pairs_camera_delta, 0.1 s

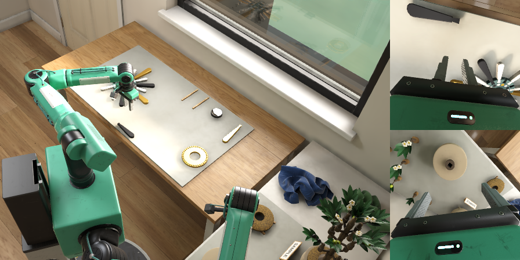R 124 333 1324, -5 65 76, -8 -76 65, 110. L -319 -116 2001, -6 65 76, -73 -54 42, 29. Base. Camera 2317, 6 -66 -75

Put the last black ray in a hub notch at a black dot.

R: position x=+0 y=-1 z=+0 | L: position x=+1 y=+18 z=-16 rotation rx=-1.4 ry=+14.2 rz=+16.5 | base forward=+0 left=+0 turn_left=+0.0
